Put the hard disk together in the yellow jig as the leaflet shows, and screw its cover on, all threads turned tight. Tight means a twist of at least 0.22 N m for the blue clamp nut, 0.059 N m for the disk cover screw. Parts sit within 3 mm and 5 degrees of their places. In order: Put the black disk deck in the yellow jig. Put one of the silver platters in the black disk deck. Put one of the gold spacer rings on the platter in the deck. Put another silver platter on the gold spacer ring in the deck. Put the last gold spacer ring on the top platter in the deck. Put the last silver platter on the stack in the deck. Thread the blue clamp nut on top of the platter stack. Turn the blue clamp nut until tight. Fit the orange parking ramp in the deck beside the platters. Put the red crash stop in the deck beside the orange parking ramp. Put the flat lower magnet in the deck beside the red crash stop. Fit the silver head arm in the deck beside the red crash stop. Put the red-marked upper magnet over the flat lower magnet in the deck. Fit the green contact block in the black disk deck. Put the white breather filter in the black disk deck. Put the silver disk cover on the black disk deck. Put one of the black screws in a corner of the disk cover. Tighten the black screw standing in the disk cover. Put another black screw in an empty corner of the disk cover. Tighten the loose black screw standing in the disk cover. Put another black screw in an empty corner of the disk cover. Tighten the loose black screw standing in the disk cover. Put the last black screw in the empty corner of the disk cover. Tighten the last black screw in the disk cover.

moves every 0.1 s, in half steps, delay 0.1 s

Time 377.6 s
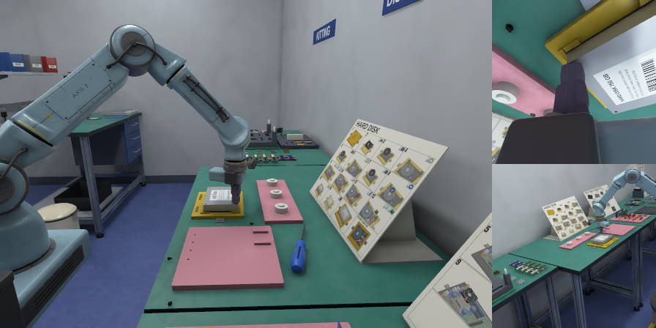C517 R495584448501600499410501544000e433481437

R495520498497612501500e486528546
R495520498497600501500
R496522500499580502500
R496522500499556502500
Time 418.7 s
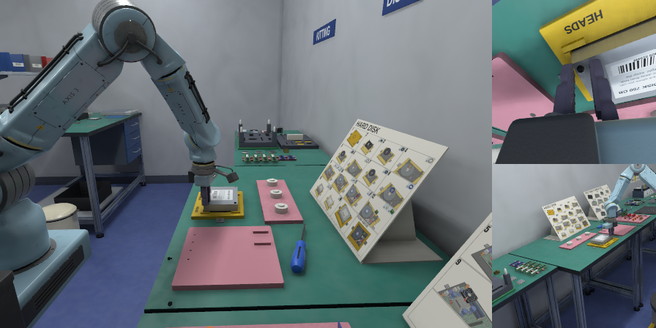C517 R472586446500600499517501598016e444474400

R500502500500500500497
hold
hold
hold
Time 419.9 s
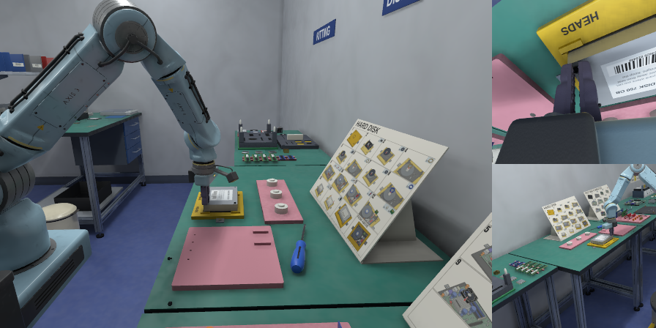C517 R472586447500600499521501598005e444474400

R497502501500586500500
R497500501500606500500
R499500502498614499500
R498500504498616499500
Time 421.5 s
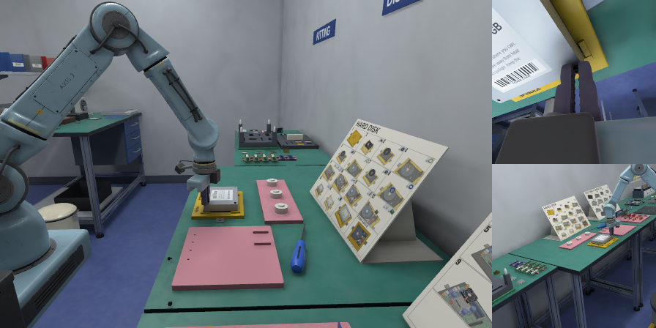C517 R473586449500600500474500403005e426470429

R502502496499614502500
R502502496499614502500
R499502497497616501500
R499502497497616501500e480516539
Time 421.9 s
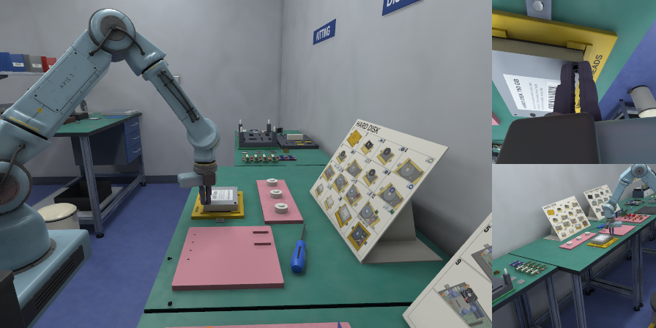C517 R473585448501600500405500467005e421472438

R499502497499618502500
R500502496499616502500
R497502497497616501500
R497502497498612499500
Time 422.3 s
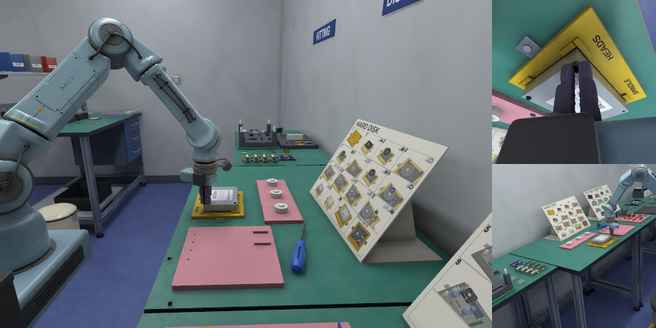C517 R473585448500600500409500542005e416476447

R497502497498602499500
R496502498499586502500
R498502499499560502500
R498502499499536502500
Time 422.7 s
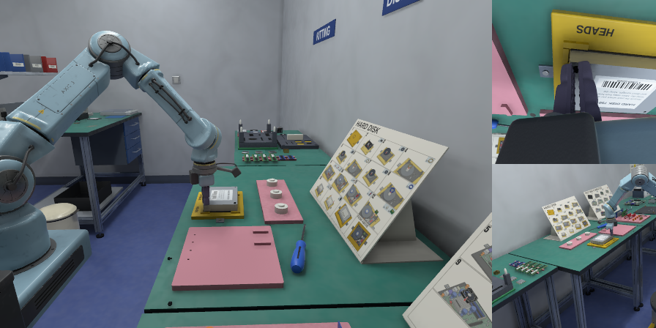C517 R473585448501600500469501595005e411481456

R498502499499518502500
hold
hold
R500500496500500500510
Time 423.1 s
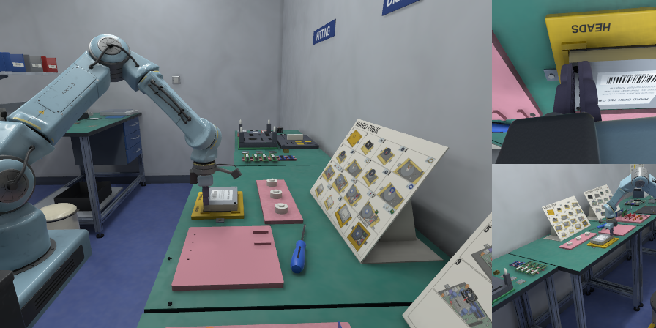C517 R473585447501600500480501598005e409483459

R502498495501496498500
R504496495501470498500
R505498498500442500500
R505498498500414500500
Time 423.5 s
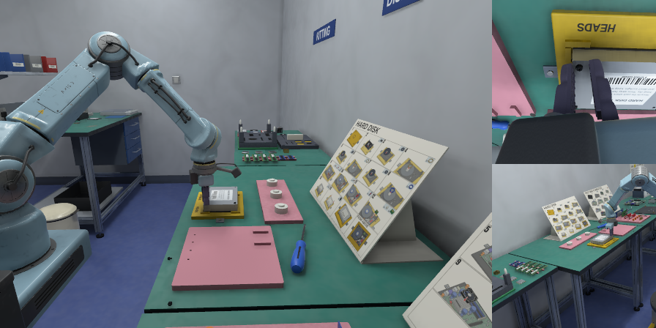C517 R473584447501600500465501594016e410482457

R505498502500394500500e527468451
R505498504500386500500
R506500507500386500500
R503500508500386500500
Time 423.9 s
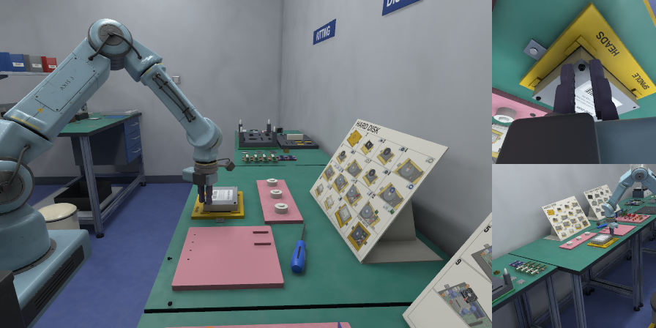C517 R474585447501600500409501542016e416476448

R500498509500388500500
R499498508500386500500
R499500508500386500500
R498500505500386500500
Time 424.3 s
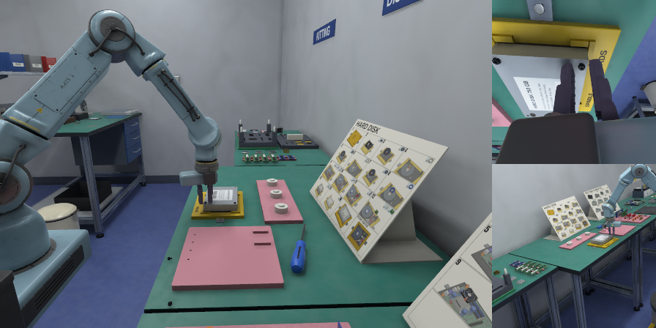C517 R474585449501600500409501458016e420472439

R496500505500386500500
R492498503500386500500e521488457
R492500503500386500500
R493500501500386500500
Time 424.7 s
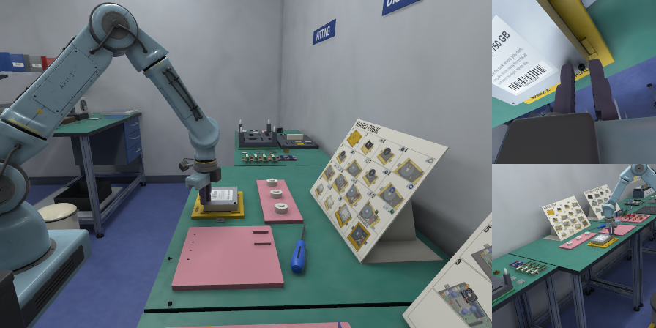C517 R473585450501600500473500404016e425470431

R493500501498388499500
R492500499498386499500
R494500495500386500500
R494500493500388500500
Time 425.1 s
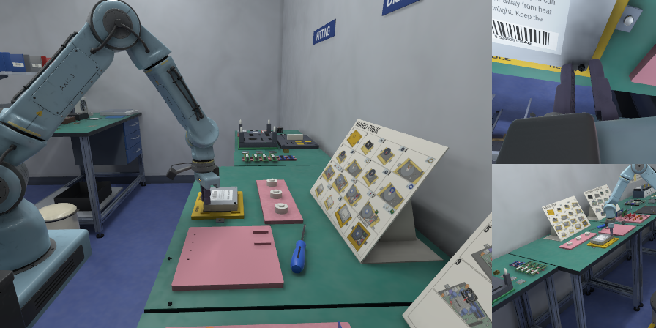C517 R472585450501600499556499417016e429469423

R496500494500386500500
R496500494500386500500
R499502493500386500500
R500500491498386499500
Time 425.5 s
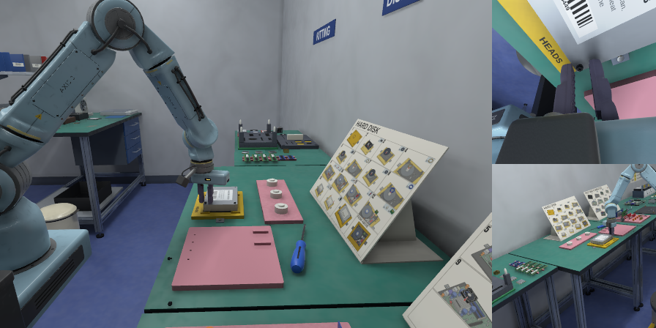C517 R471585448501600499599499488016e433469415

R501500492498386499500e523508458
R503500493500386500500
R505502494500386500500
R504502495500386500500
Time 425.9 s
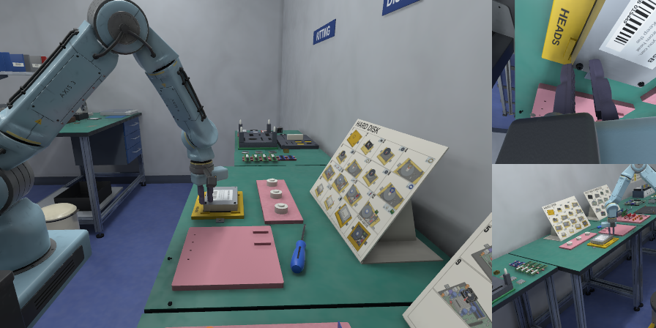C517 R471585446502600499574499568016e439470407

R506502496500390500500
R508500497500400500500
R507500499498416499500
R504502502498440499500
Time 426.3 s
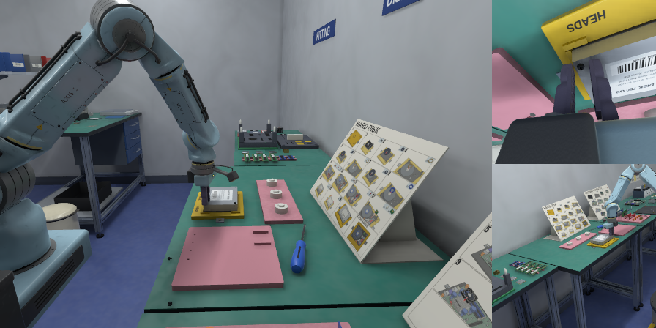C517 R472586446502600500504500600016e443473399

R501504503500464500500
R499502502500484500500
hold
hold
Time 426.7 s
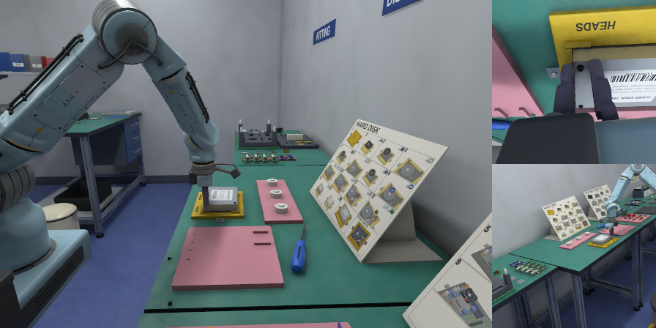C517 R473586446502600500480501598016e445475397

hold
R499500502501500503495
R498498504500500504484
R498500504
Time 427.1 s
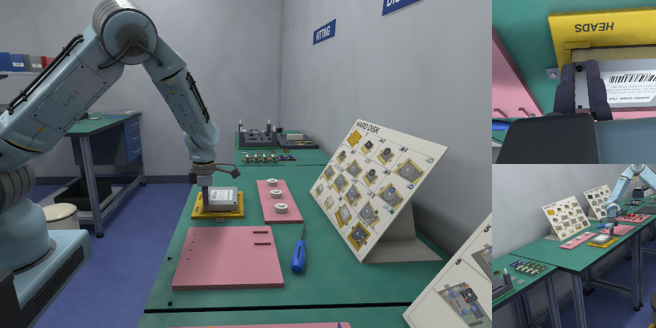C517 R472586446501600500480500598008e445475397

hold
R500500500
R500500500500504500500
R500500500500528500500
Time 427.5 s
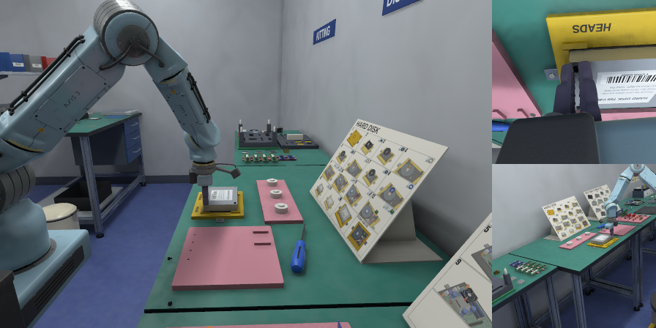C517 R472586447500600500480500598005e446475397

R498502499500558500500
R497502501500586500500
R497502501500604500500e483488528
R497502501498612499500
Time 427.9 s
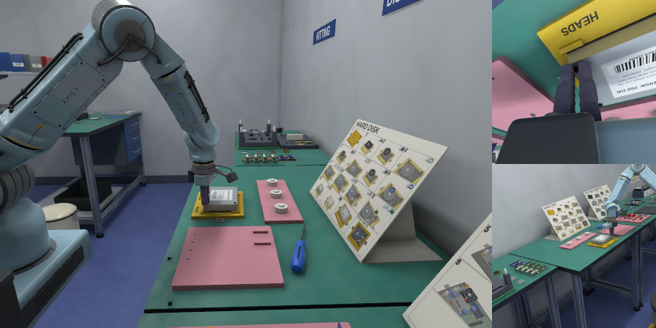C517 R472586447500600500530500595005e443473401

R497502501497614501500
R499502502499614502500
R499502502500614500500
R499502502498614499500
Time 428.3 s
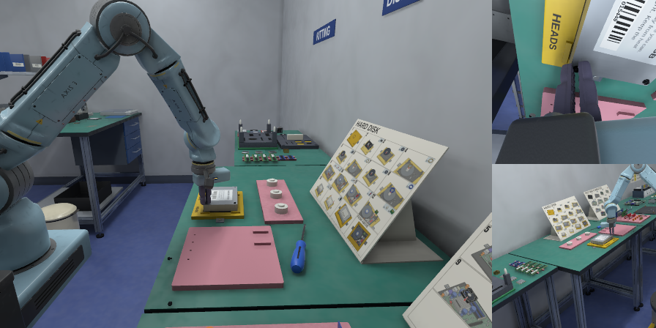C517 R472586447500600500592500540005e439471408

R499502502498616499500
R501502503497616501500
R501502503497612501500
R501502503498612499500
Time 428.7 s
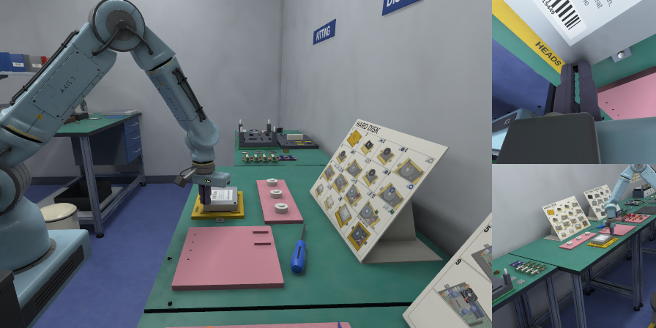C517 R472586448500600499594500465005e434469416

R502502501500614500500
R502502501499614502500e484502530
R502502501497614501500
R503502499497614501500
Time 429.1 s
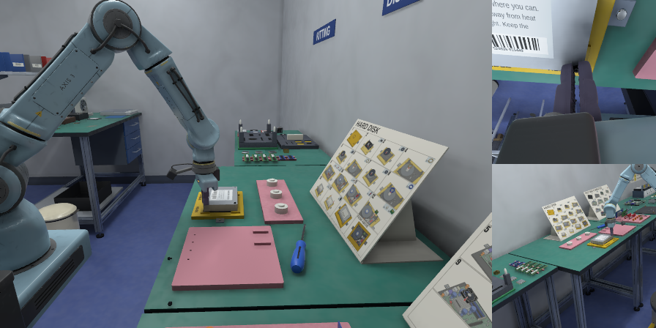C517 R472585448500600500525500403005e430469423

R501502498500612500500
R501502498500612500500
R501502498497614501500
R501502498497614501500
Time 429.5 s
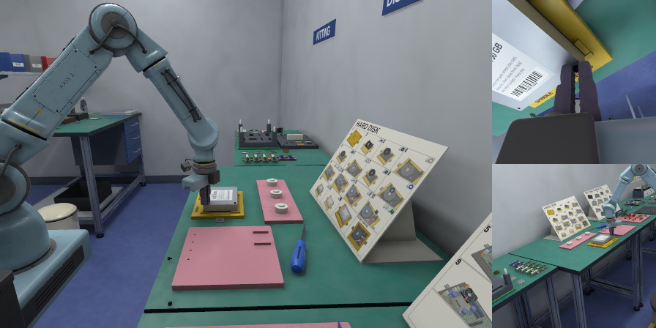C517 R473585448500600500443500418005e425470431

R499502497499614502500
R499502497500614500500e483512534
R499502497500616500500
R499502497499614502500
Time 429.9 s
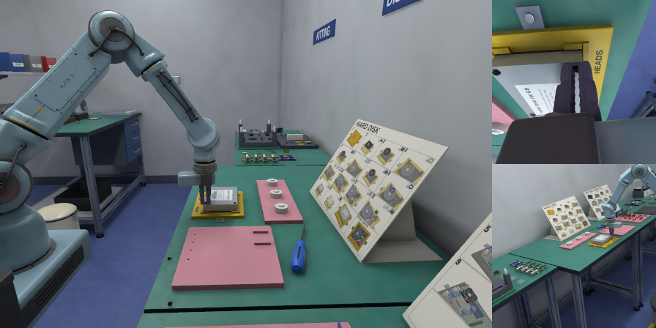C517 R473585448500600500400500491005e420473440

R497502497497612501500
R497504497497614501500
R496504498498612499500
R496504498498600499500
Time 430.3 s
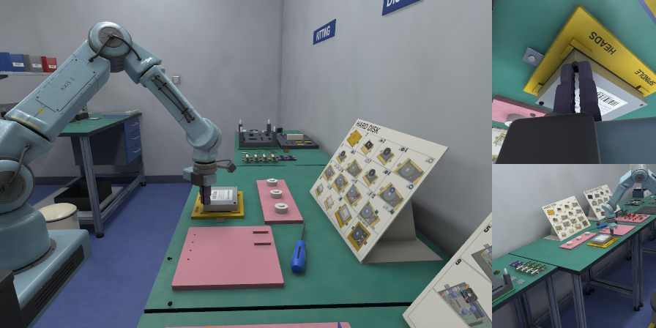C517 R473585447500600500428500570005e414477450

R498504499498582499500
R498504499500560500500
R498502499500536500500
R500502500500516500500
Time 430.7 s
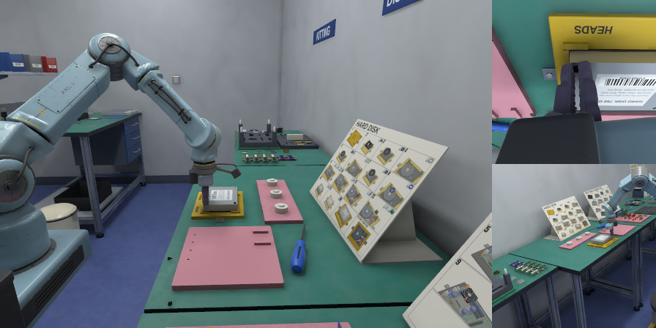C517 R473585447500600500476500597005e410483458

hold
R500502500497500501500
hold
R500502500500500500500
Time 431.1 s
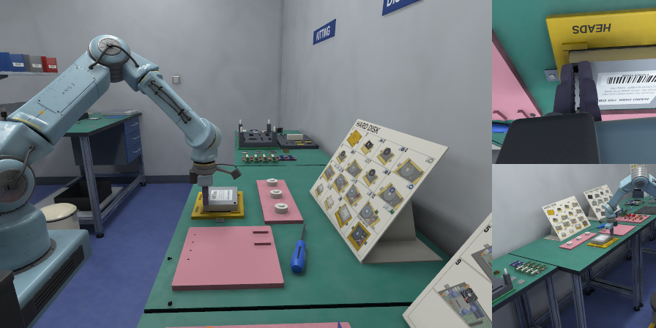C517 R473585447500600499480501598005e409484459

hold
hold
R499500497501498498510e503494493
R501498494501494498500e502490490
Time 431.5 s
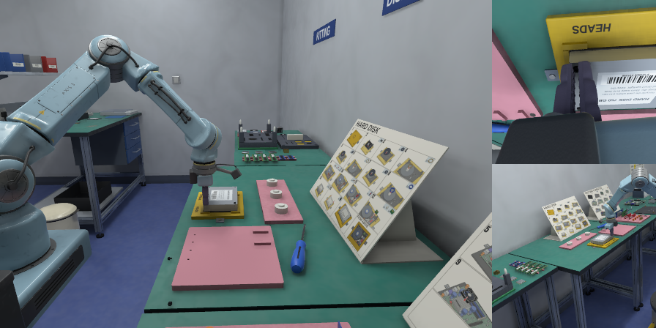C517 R473585447500600500480501598005e409484459

R502498495501472498500e508484482
R505498498501442498500
R506498501500414500500
R505498502500394500500
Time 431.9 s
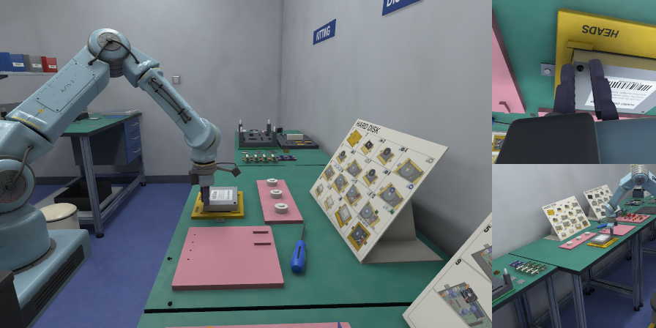C517 R473585446501600500451501587016e411480455

R504498506500388500500
R504498506500388500500
R503498508500386500500
R501500507500384500500
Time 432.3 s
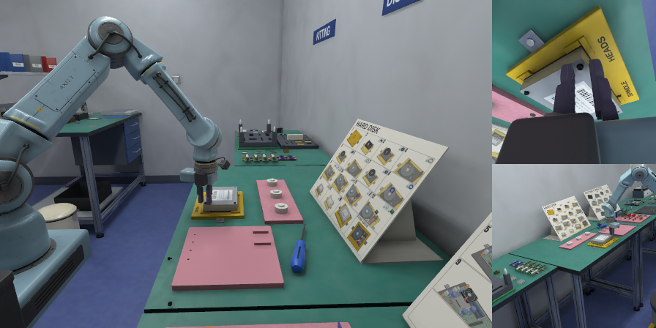C517 R474585447501600500402501522016e416475446

R499500506500386500500e525482454
R499500508500386500500
R498498505500386500500
R495498506498388499500
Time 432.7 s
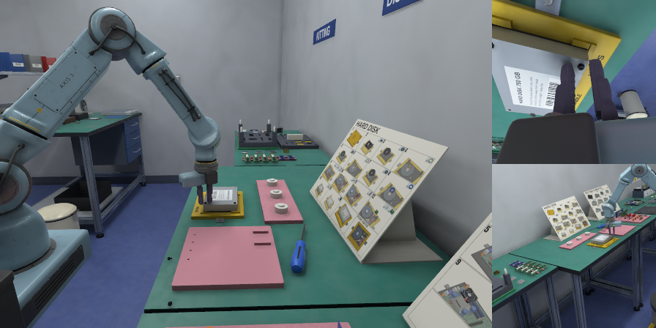C517 R474585449501600500420501440016e422471437

R494500504498386499500
R492500503500386500500
R493500501500386500500
R494500499500388500500
